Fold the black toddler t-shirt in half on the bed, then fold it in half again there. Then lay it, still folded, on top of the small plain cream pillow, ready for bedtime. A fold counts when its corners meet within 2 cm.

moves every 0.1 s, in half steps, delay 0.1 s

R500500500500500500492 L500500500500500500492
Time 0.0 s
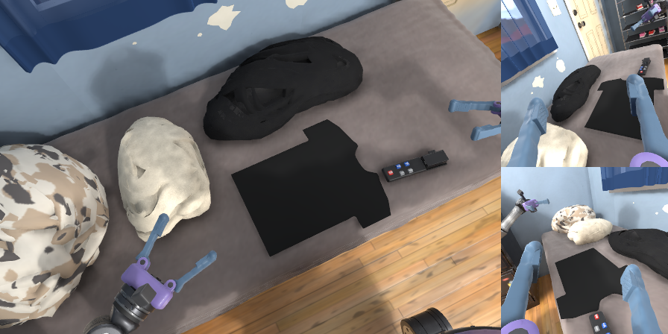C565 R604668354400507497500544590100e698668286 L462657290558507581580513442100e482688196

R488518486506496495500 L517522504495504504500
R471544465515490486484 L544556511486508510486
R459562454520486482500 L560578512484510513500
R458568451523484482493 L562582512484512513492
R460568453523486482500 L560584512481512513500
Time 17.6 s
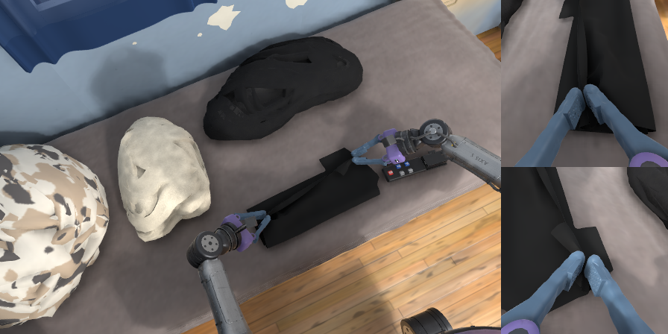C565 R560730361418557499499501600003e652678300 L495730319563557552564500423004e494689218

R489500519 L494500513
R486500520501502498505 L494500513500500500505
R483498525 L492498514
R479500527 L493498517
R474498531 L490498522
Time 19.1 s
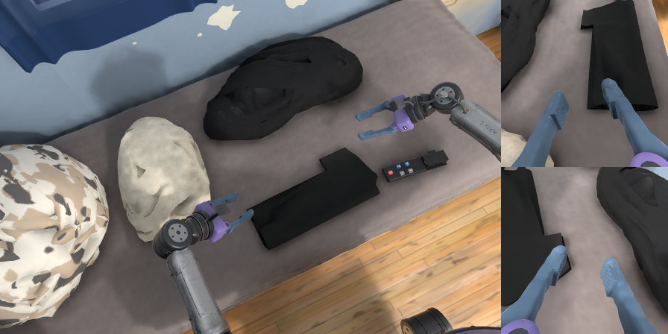C565 R562710377418557501501500600045e650668309 L481710321563558552564500423045e484681222

hold
L502500501502500501500
R504496501 L505498503510502507500
R510492500500500500503 L507496507520504517500
R519486501 L512494511529508528500
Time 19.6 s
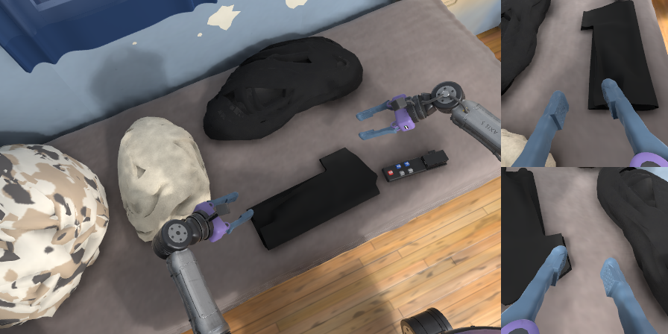C565 R563710377418557500501500600045e650668309 L481710321562557553563504423045e485682221

R526480501500500500506 L515494513539512539503
R532474503 L519492515543514550500
R537470504500500500503 L519490515546516556504
R539466503 L519490515544520562500
R540466501500500500503 L517492514539520566500
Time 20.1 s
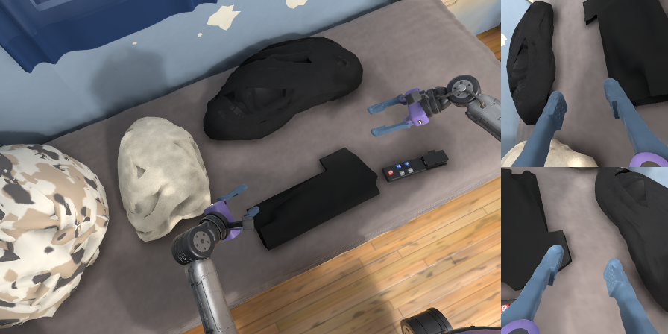C565 R570704377418557501501500600054e657667309 L485708325546557568542553426049e489688213

R538468502 L515494513534520567500
R535470502 L515496510530522569503
R533474501 L513496509527522573500
R530478502500498500503 L514496508523524572500
R520484502 L513498506517524573500
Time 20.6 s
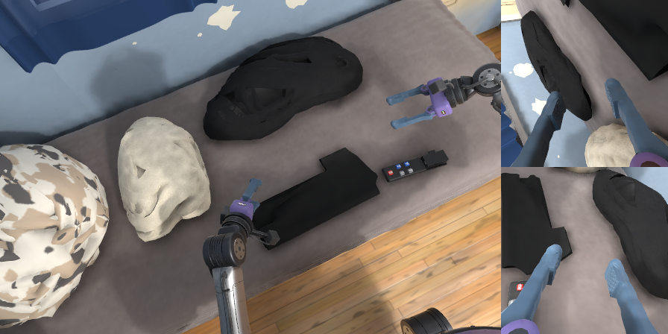C565 R580695378418557501501500600057e667664308 L490706328522557579480582446052e489690207

R513488502 L508498506513524575503
L509500504510526577500
L508500503505528577500
L506502502501528576500
L507504500498530577503
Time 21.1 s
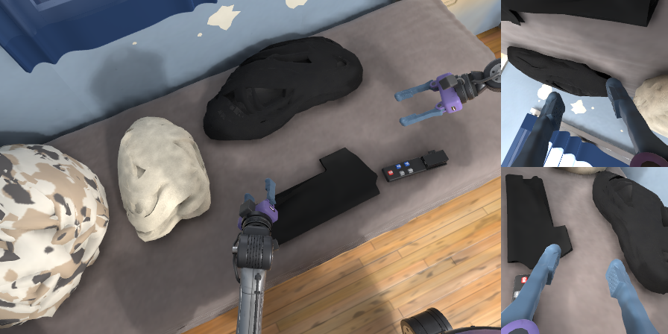C565 R584693378418557500500500600060e669663309 L492706330501557582419548467055e485688206

L506504499493530576500
L505506496491532576500
L502506497487532574500
L501508496485534575503e470470518
L500508493482536575500e469468520
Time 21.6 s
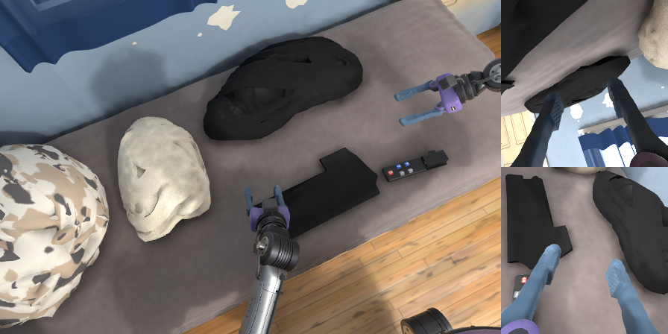C565 R584693378418557500500500600060e669663309 L494707329483557580403478495058e480683209

L499510492479536573500e473470521
L501510491477536572500e477468523
L500512490474536572503
L498512489471538573500
L495514489470540572500
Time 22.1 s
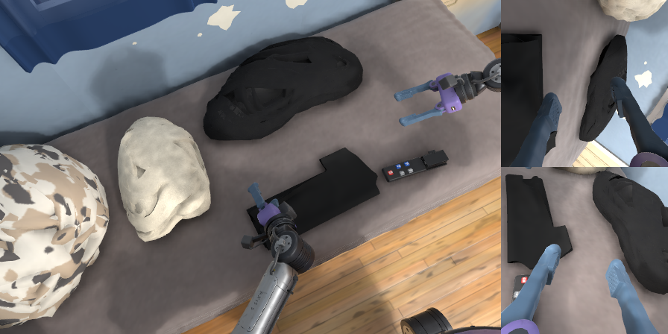C565 R584693378418557500500500600060e669663309 L494710327470557577444424534064e473675214

L494514488468542570500
L493516485466542569500
L494518484465542568500
L493518483463544567504
L491518482460546567500e485462521
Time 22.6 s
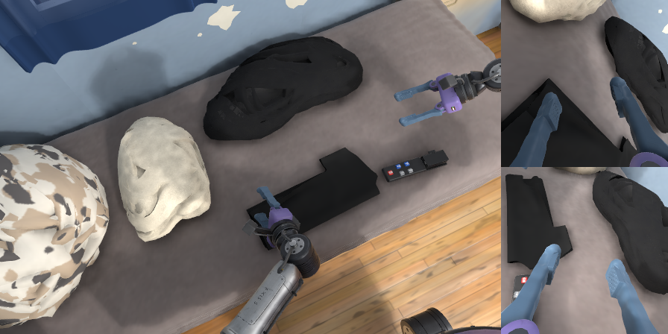C565 R584693378418557500500500600060e669663309 L493714323461557572519428567064e468667220

L491520482461546566505e487462522
L490520483463542560500
L490518483467536550500
L492512487475528539500
L495508489483522527500
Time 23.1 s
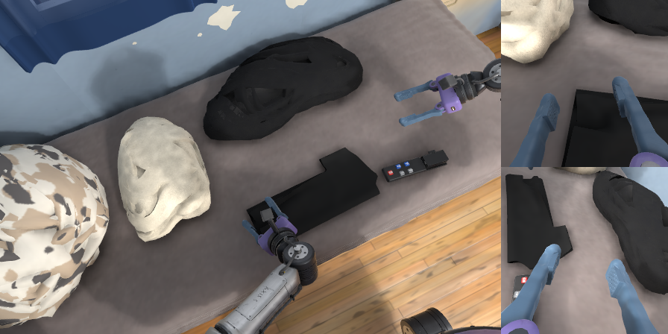C565 R584693378418557500500500600060e669663309 L490719318456557569575481564069e465658224

L499506494490512515500
L500502500
hold
hold
L500520500
